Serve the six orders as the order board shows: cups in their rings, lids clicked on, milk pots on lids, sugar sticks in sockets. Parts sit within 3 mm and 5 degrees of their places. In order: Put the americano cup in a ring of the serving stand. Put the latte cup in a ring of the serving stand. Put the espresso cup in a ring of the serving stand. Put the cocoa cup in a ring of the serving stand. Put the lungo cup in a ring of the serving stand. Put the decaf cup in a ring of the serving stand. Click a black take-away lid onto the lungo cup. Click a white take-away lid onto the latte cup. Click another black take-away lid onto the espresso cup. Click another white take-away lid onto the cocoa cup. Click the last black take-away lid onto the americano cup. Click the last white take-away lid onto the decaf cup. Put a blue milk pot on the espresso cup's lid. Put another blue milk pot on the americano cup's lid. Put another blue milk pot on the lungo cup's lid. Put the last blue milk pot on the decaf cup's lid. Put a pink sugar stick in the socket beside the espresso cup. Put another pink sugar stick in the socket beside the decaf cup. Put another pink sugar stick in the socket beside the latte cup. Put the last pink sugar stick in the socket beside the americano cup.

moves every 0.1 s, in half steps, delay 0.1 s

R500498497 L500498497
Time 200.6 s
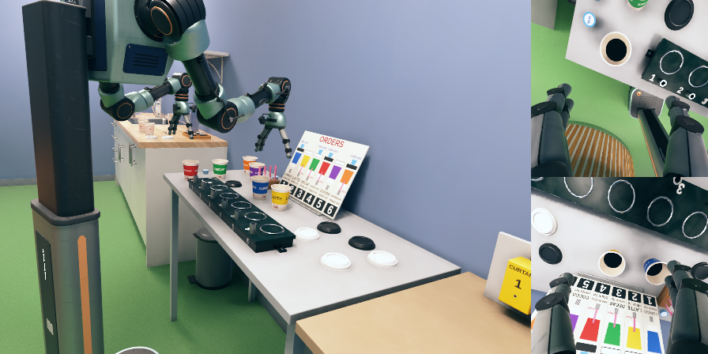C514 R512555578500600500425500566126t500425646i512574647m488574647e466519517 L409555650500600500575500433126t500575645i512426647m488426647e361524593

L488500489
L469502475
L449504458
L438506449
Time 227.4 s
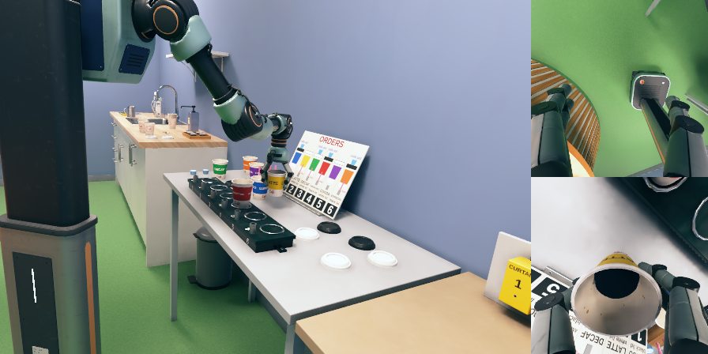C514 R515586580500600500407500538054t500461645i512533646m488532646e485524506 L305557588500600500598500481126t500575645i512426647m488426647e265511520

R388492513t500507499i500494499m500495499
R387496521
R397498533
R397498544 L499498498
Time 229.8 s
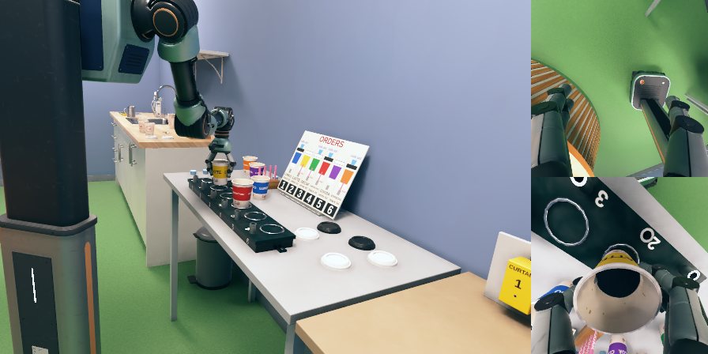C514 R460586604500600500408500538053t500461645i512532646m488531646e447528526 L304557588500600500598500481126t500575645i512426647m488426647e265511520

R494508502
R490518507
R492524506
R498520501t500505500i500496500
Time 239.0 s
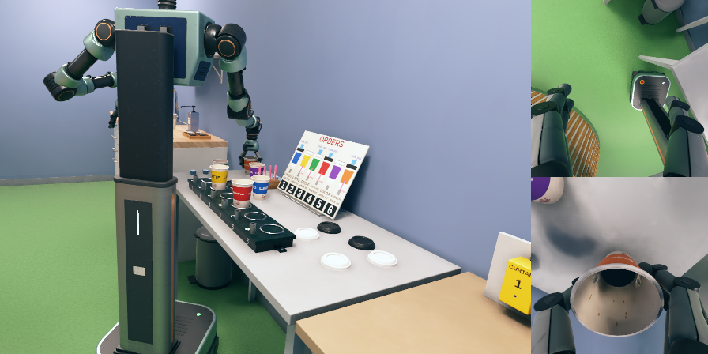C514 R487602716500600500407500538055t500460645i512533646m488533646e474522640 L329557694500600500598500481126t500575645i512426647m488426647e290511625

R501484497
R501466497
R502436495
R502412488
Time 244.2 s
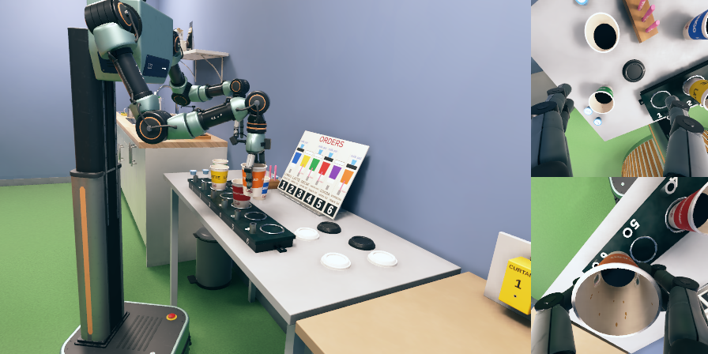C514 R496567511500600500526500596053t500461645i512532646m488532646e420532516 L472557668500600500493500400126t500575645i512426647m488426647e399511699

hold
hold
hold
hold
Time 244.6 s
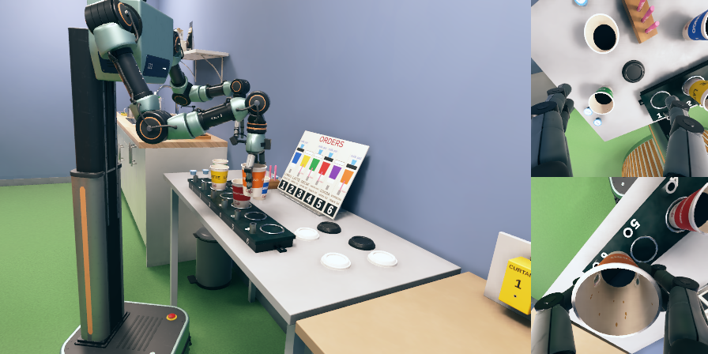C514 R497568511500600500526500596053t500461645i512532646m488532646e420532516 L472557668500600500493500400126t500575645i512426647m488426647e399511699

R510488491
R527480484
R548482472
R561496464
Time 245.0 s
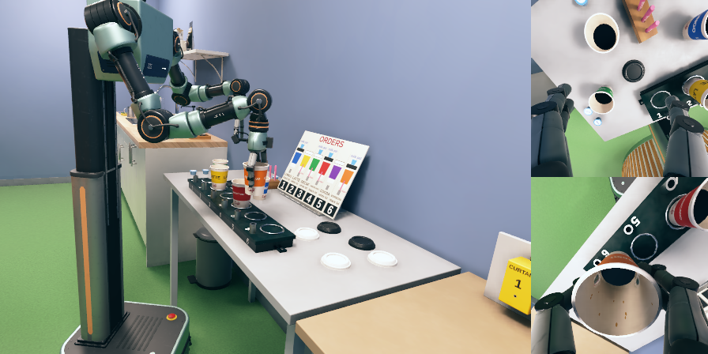C514 R499566510500600500526500596053t500461645i512532646m488532646e423531515 L472557668500600500493500400126t500575645i512426647m488426647e399511699

R559520465500498500500
R546544470
R530570481
R518582489
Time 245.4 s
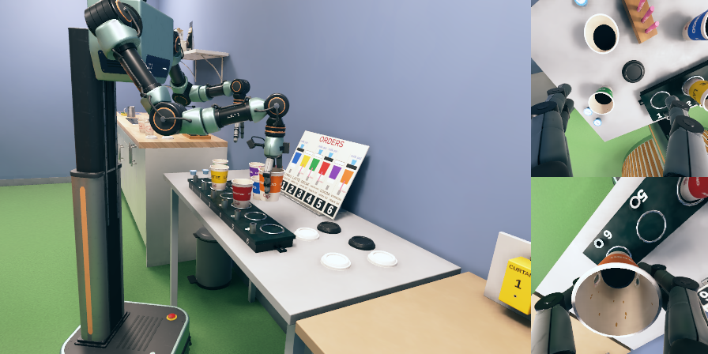C514 R511570503499600500526500597053t500461645i512532646m488532646e433524510 L472557668500600500493500400126t500575645i512426647m488426647e399511699

R507576494
R501560496
R499532498
hold
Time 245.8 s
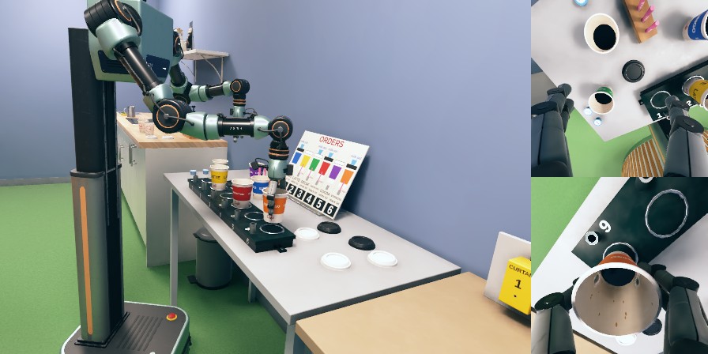C514 R514585502499600500526500597053t500461645i512532646m488532646e435523510 L472557668500600500493500400126t500575645i512426647m488426647e399511699

hold
hold
hold
hold
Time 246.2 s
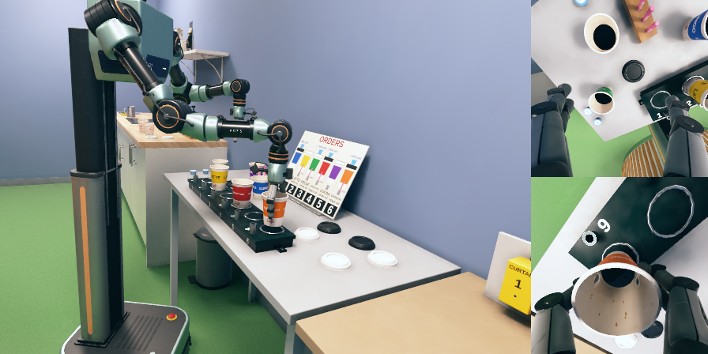C514 R514587502500600500526500597053t500461645i512532646m488532646e435523510 L472557668500600500493500400126t500575645i512426647m488426647e399511699

hold
hold
hold
hold
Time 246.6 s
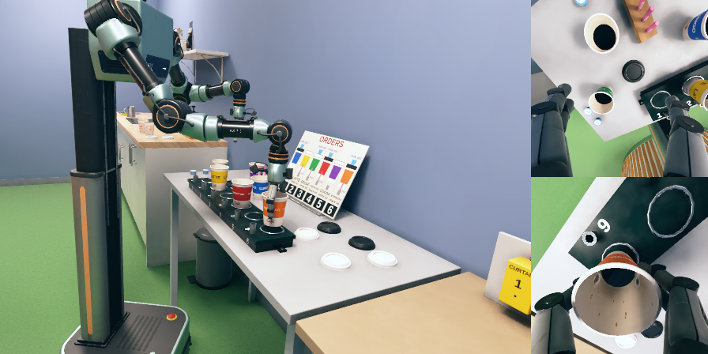C514 R514587502500600500526500597053t500461645i512532646m488532646e435523510 L472557668500600500493500400126t500575645i512426647m488426647e399511699

R495506505
R494516508502500499500
R496522507
R496520501t500505500i500496500m500496500
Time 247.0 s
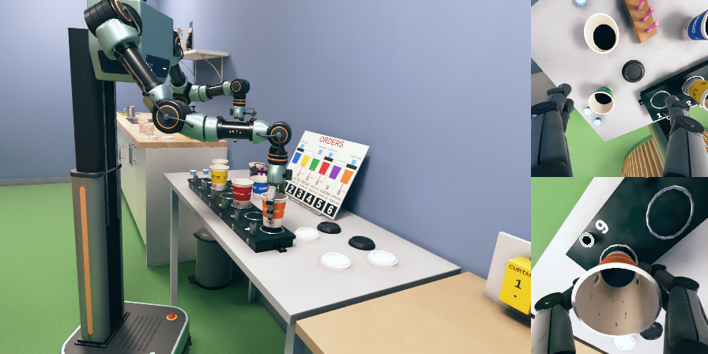C514 R514588503500600500526500597053t500461645i512532646m488532646e434523511 L472557668500600500493500400126t500575645i512426647m488426647e399511699

R498512501t500502500i500499500m500499500
R498504499t500499500i500501500m500501500
Rt500498500i500502500m500502500
Rt500497500i500503500m500503500
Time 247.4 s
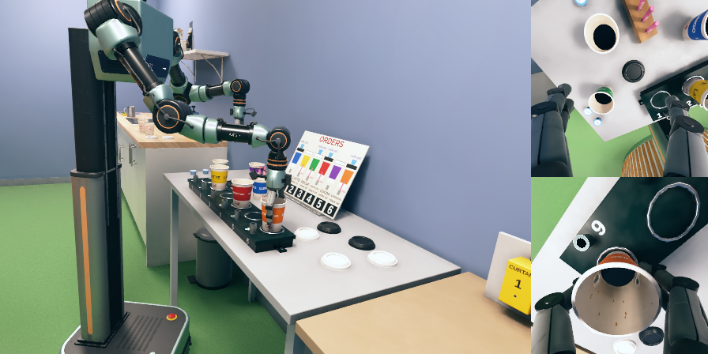C514 R513592503500600501526500597055t500461645i512533647m488532646e435523511 L472557668500600500493500400126t500575645i512426647m488426647e399511699

Rt500496500i500504500m500504500
Rt500488500i500514500m500514500
Rt500485500i500518500m500519500
Rt500490500
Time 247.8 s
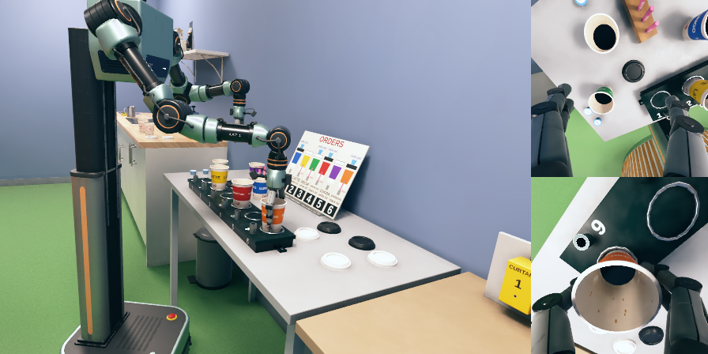C514 R514591503500600500526500597065t500455645i512538647m488538647e435523511 L472557668500600500493500400126t500575645i512426647m488426647e399511699

hold
hold
hold
Ri500501500
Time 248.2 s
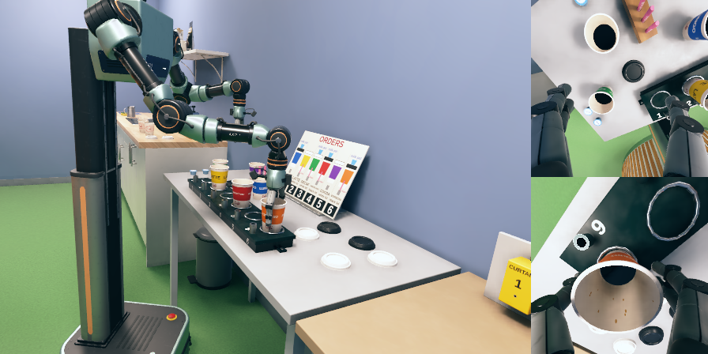C514 R514591503500600500526500597090t500445645i512552647m488553646e435523511 L472557668500600500493500400126t500575645i512426647m488426647e399511699

hold
hold
hold
R498470499 L521486509500520500500t500496500i500504500m500504500
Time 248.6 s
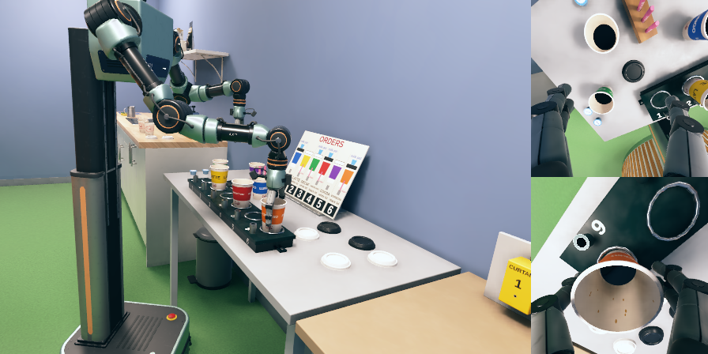C514 R514591503500600500526500597090t500446645i512553647m488553646e435523511 L472557668500600500493500400126t500575645i512426647m488426647e399511699

R498440499 L549478519500542500500t500488500i500512500m500512500
R498420499498500501500 L575484529502560499500t500488500i500512500m500512500
R498416499 L584502532502568499500t500490500i500511500m500511500
R500414500500500500500 L581532529500566500500t500493500i500504500m500504500
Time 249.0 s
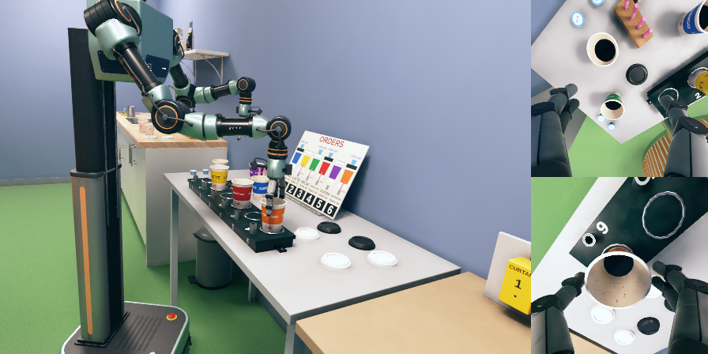C514 R513582503500600500525500597090t500445645i512553647m488553646e434524511 L481555672500600500469500405112t500565646i512436647m488436647e407515694

R499426498 L565562525500556500500t500494500i500504500m500504500
R498456499 L542588515501538498500i500504500m500504500
L524602510501524498500t500501500
L510594506501512498500t500500499i500503500m500503500
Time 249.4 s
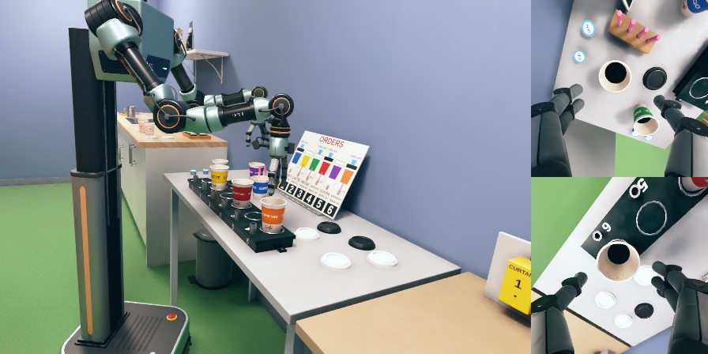C514 R514568503501600500525500597090t500445645i512553647m488553646e435523510 L496566677499600499435499424098t500557646i512442647m488442647e417522682

L502576501t500502500i500501500m500501500
L498544501t500493501i500506501m500506501
L496516499502500499500t500498500i500501500m500501500
Lt500492500i500505500m500505500
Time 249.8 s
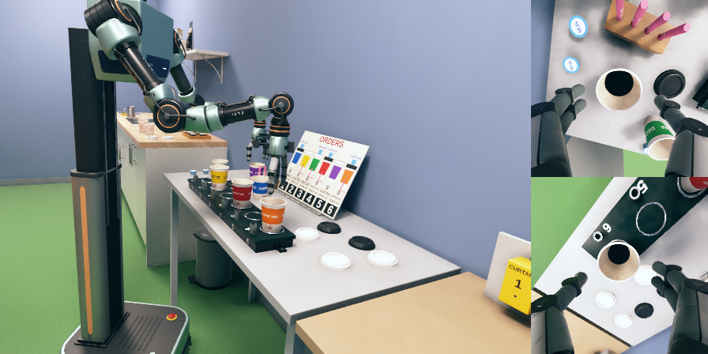C514 R514567503500600500525500597090t500445645i512553647m488553646e435523510 L497582678500600499431499428096t500558646i512445647m488445647e417526676

Lt500502499i500499499m500499499
Lt500502499i500498499m500498499
hold
L498496499t500501500i500498500m500498500
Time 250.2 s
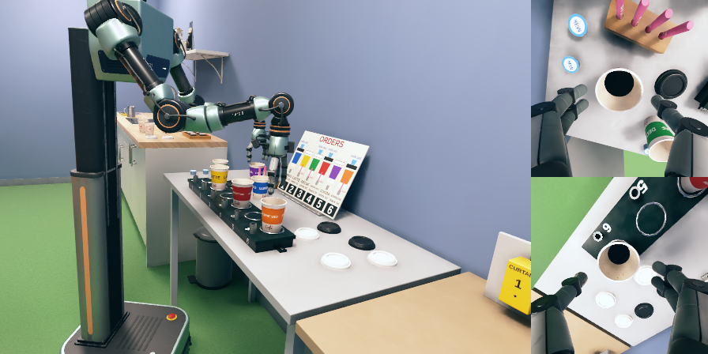C514 R514567503500600500525500597090t500445645i512553647m488553646e435523510 L497583678500600500431500428091t500555646i512447647m488447647e417526676

hold
L498496499
hold
hold
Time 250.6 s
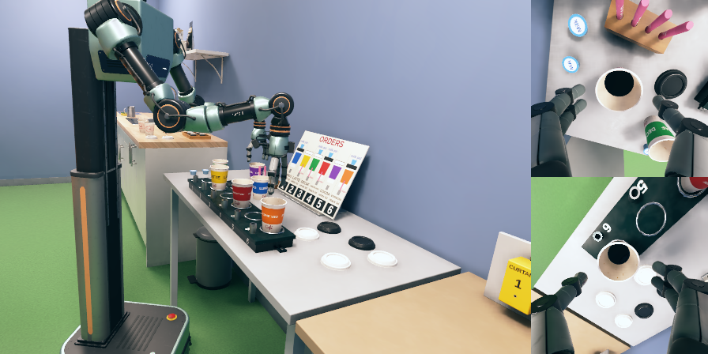C514 R514567503500600500525500597090t500445645i512553647m488553646e435523510 L497582678500600500431500428094t500556645i512445647m488445647e417526676

L498518499
L496538501
L496550499
L498548499t500495500i500504500m500504500
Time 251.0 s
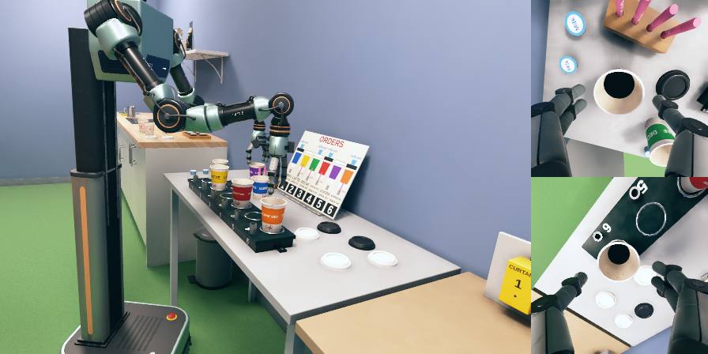C514 R514567503500600500525500597090t500445645i512553647m488553646e435523510 L497586678500600500431500428094t500556646i512445647m488445647e417527675

L498548499t500487500i500512500m500512500
L498548499i500512500m500512500
L498544499i500512500m500512500
L500534500i500512500m500512500
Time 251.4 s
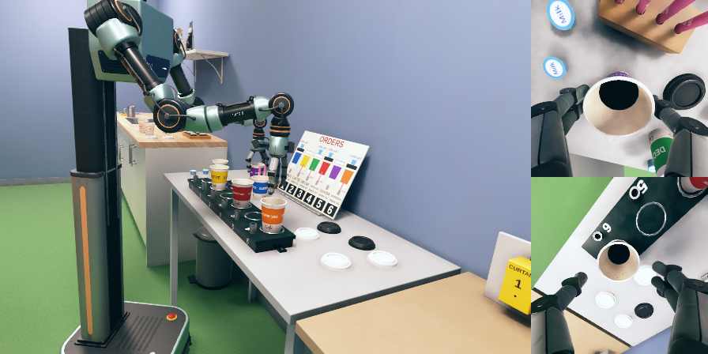C514 R514567503500600500525500597090t500445645i512553647m488553646e435523510 L497597678500600500431499428076t500546646i512454647m488454647e418529671

L499518498t500497500i500512500m500512500
L498504499t500496500i500505500m500505500
Lt500491500i500505500m500499500
Lt500499500i500501500m500501500
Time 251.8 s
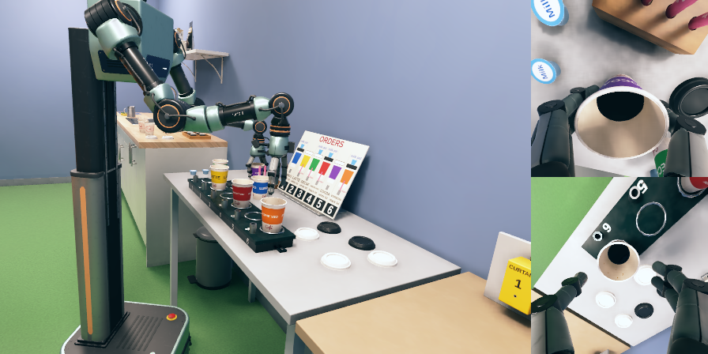C514 R514568503500600500525500597090t500445645i512553647m488553646e435523510 L497602678500600500431500428060t500542646i512465647m488465647e419529669

Lt500497499i500504499m500504499
Lt500497499i500506499m500506499
Lt500494499i500507499m500507499
Lt500493500m500505500
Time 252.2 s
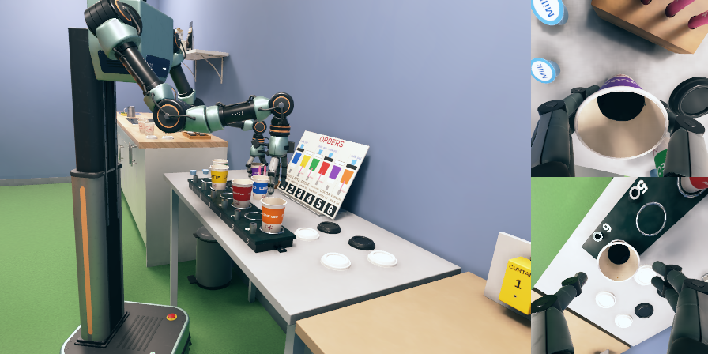C514 R514567503500600500525500597090t500445645i512553647m488553646e435523510 L497602678500600500431500428058t500540645i512466646m488466646e419529669

Lm500505500
hold
L498496501t500493499i500506499
L498486501
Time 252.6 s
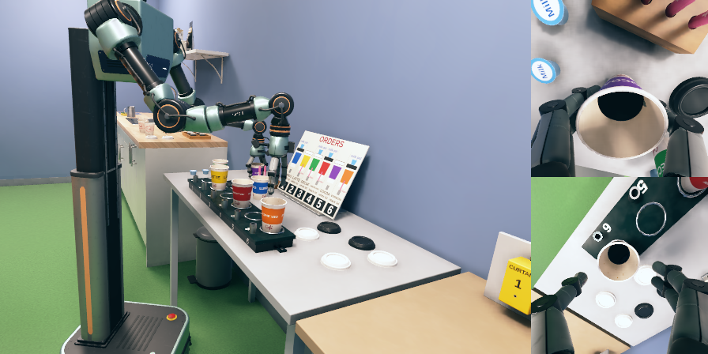C514 R514567503500600500525500597090t500445645i512553647m488553646e435523510 L497602678500600500431500428056t500539646i512467646m488467647e418529669

L499468498
L500442494
L503416489500504500500
L508402477500510500500
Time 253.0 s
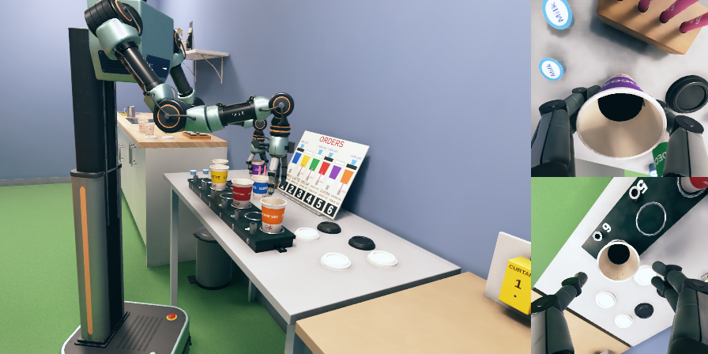C514 R514568503500600500525500597090t500445645i512553647m488553646e435523510 L497596677500600500431500428055t500539645i512467646m488467647e418529671

L516398462500516500500
L529410440500524500500
L540426422500532500500
L545452410500536500500
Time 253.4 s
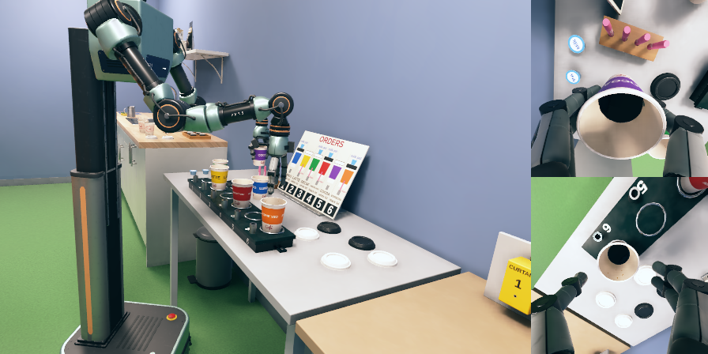C514 R513567503500600500526500597090t500445645i512553647m488553646e435523510 L501577670501600500423501436054t500538645i512468646m488467647e421528670

L549470403500540500500
L550486398500542500500
L551494394500544500500
L547502401500540500500
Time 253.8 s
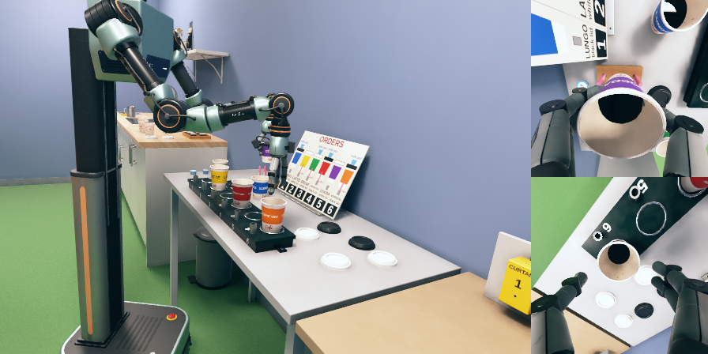C514 R514568503500600500525500597090t500445645i512553647m488553646e435523510 L511570651500600500408500460054t500538645i512468646m488467647e433528653

L545504408500538500500t500493499m500507499
L533506432500528500500
L522508454499520498500
L509506479499510498500
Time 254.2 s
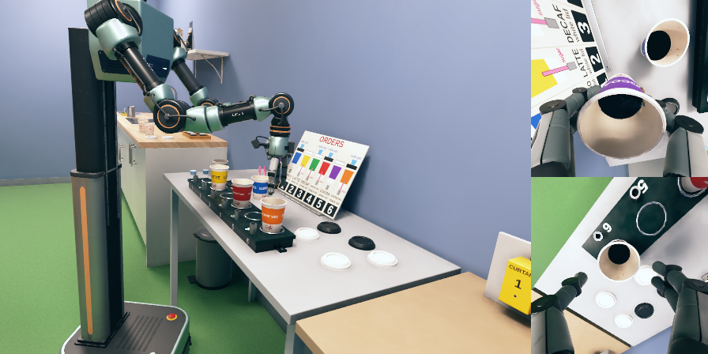C514 R514568503500600500525500597090t500445645i512553647m488553646e435523510 L521571632499600500401499485054t500538645i512468646m488468647e442524637

hold
hold
hold
hold
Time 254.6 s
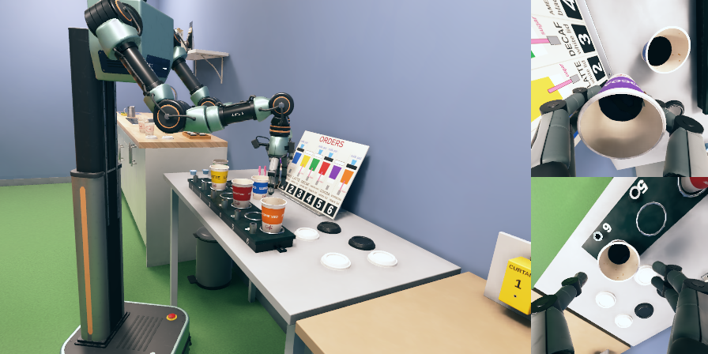C514 R514567503500600500525500597090t500445645i512553647m488553646e435523510 L522572629500600500401500490053t500538645i512468646m488468647e443523635

L498498501 B499495498
B498484494
B496471490
B494459486
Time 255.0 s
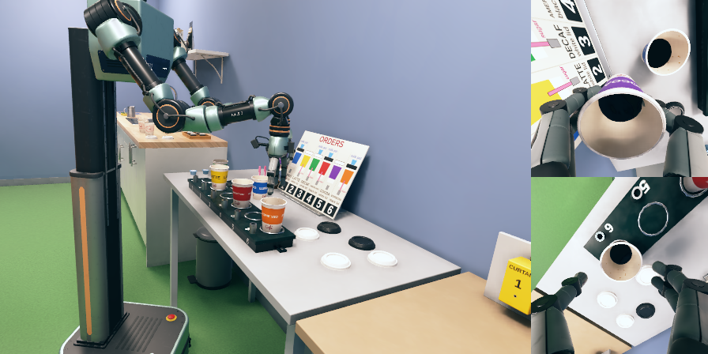C514 R513567502500600500526500597090t500445645i512553647m488553646e434523507 L522573628500600499400500490053t500538645i512468646m488468647e443523632

B492449482
B491440479
B491435477
B490434477
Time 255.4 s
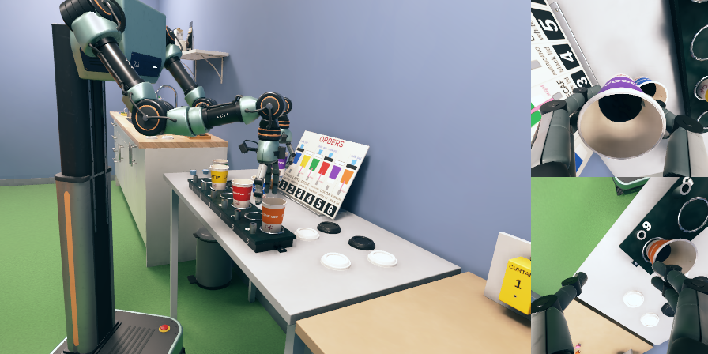C514 R504568473500600500531500595090t500445645i512553647m488553646e426523485 L520572599500600499400500495053t500538645i512468646m488468647e440523609

B490434477
B490437478
B491442479
B492448481
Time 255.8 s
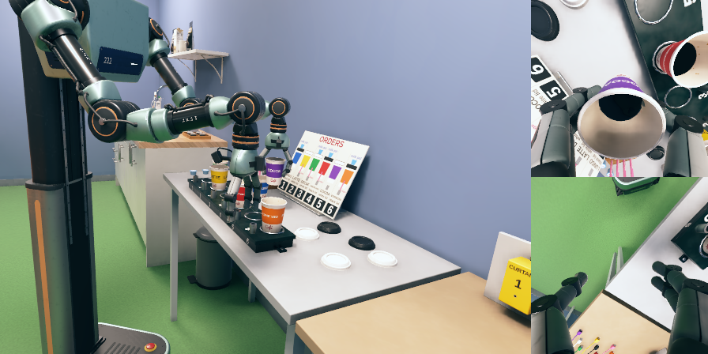C514 R491568438500600500537500593090t500445645i512553647m488553646e413523455 L514572562500600500400500502053t500538645i512468646m488468647e436523578

B494457484
B496468489
B497481493
hold
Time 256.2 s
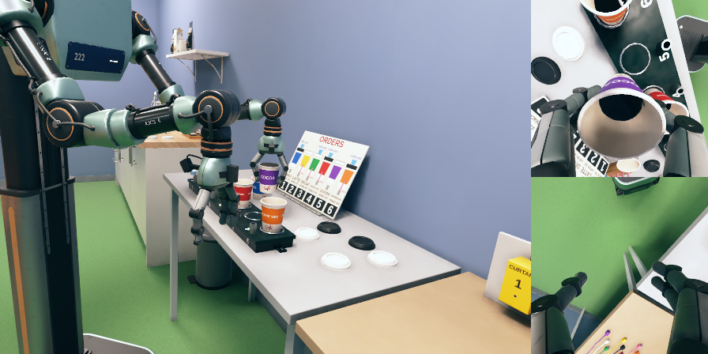C514 R479568413500600500541499591090t500445645i512553647m488553646e404523435 L509572537500600500400500507053t500538645i512468646m488468647e432523556

hold
hold
hold
hold
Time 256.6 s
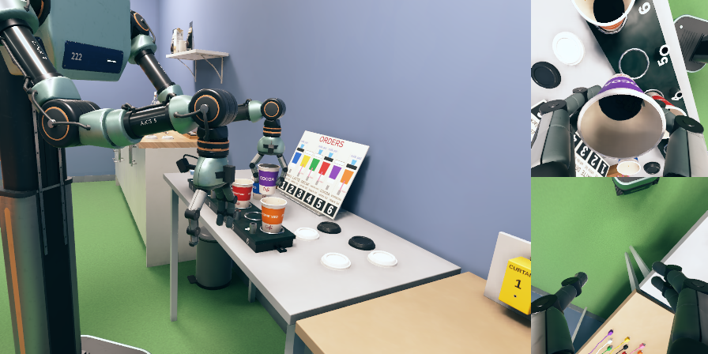C514 R479567413500600500542500591090t500445645i512553647m488553646e403523433 L509572536500600500400500507053t500538645i512468646m488468647e432523555

hold
hold
hold
hold
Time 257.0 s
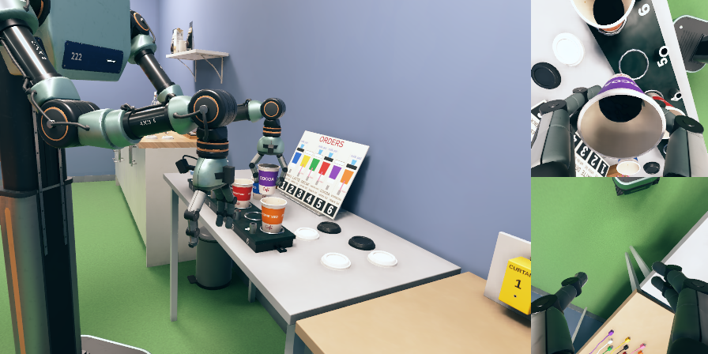C514 R479568412500600500542500591090t500445645i512553647m488553646e402523433 L509572535500600500400500507053t500538645i512468646m488468647e431523554

hold
hold
hold
hold
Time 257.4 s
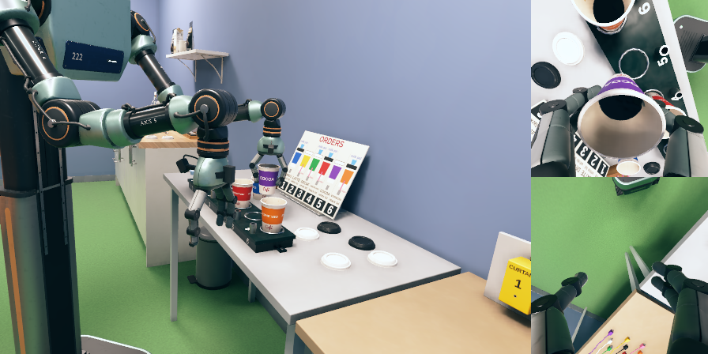C514 R479568412500600500542500591090t500445645i512553647m488553646e402523433 L509573536500600500400500507053t500538645i512468646m488468647e431523554

hold
hold
hold
hold
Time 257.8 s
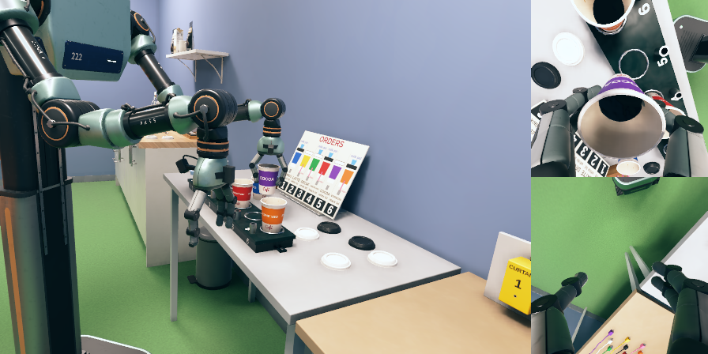C514 R479568412500600500542500591090t500445645i512553647m488553646e402523433 L509572535500600500400500507053t500538645i512468646m488468647e431523554

hold
hold
hold
hold
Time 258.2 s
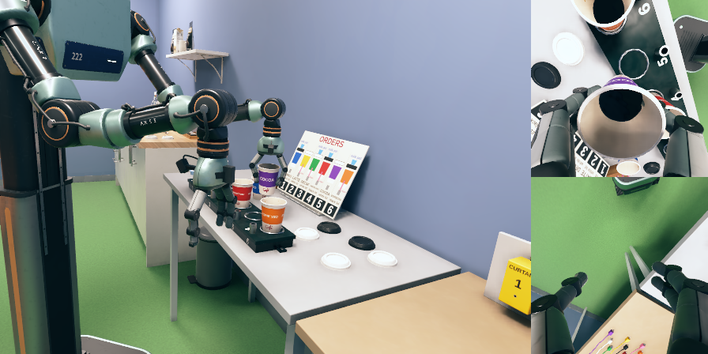C514 R479568412500600500542500591090t500445645i512553647m488553646e403523433 L509572535500600500400500507053t500538645i512469646m488468647e431523554

hold
hold
L483504488
L471512476
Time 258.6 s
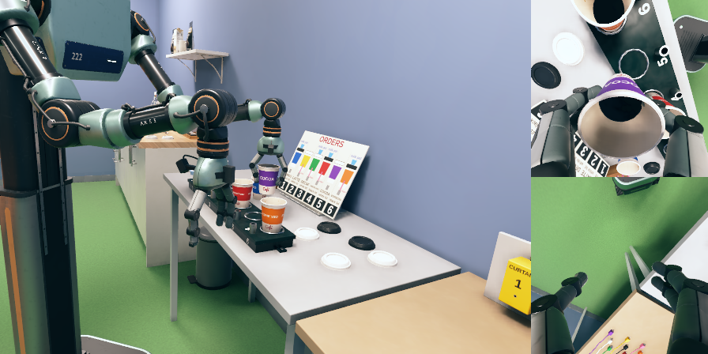C514 R479568412500600500542500591090t500445645i512553647m488553646e403523433 L509572536500600500400500507053t500538645i512469646m488468647e431523554

L468520471
L474524477
L478528482
L482530486
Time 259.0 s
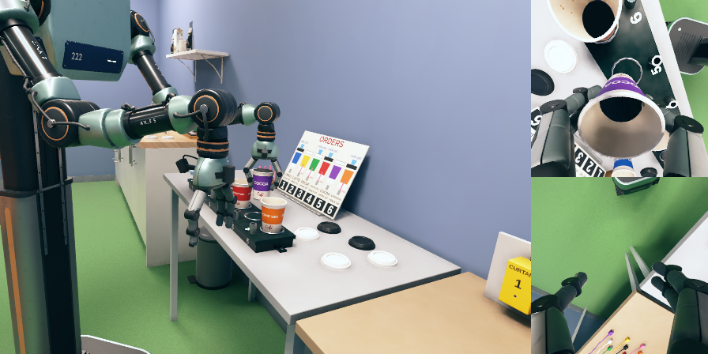C514 R479567412500600500542500591090t500445645i512553647m488553646e403523433 L504576530500600500400500507053t500538645i512469646m488468647e427526551

L487530491
L488530494
L491528495
L494526496
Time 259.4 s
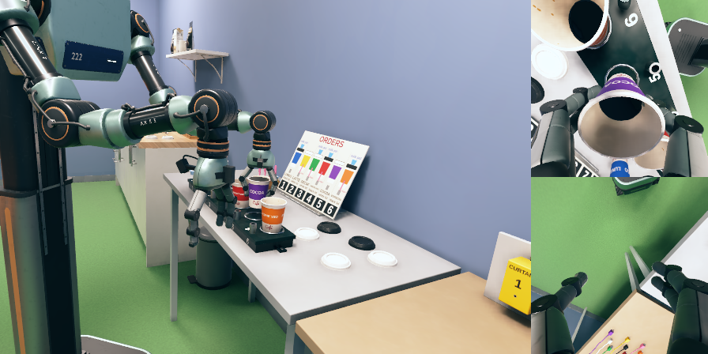C514 R479568412500600500542500591090t500445645i512553647m488553646e403523433 L501583528500600500400500507053t500538645i512469646m488468647e424527550

L496524500
L496524502
L498522501
L498520501t500495500i500504500m500504500
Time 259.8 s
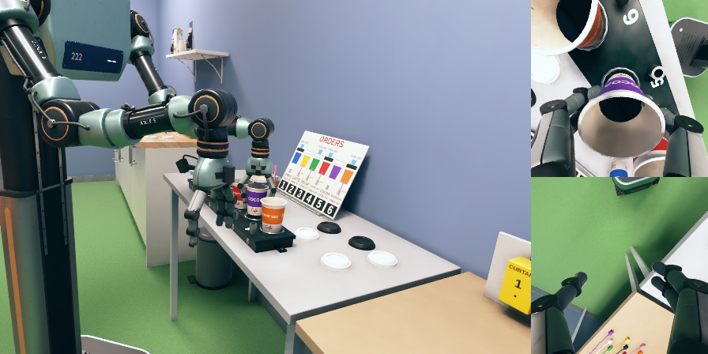C514 R479568412500600500542500591090t500445645i512553647m488553646e403523433 L500589528500600500400500507053t500538645i512469646m488468647e423528550

L498512501t500498500i500501500m500502500
Lt500501500i500499500m500499500
Lt500502500i500497500m500498500
Lt500503500i500496500m500496500
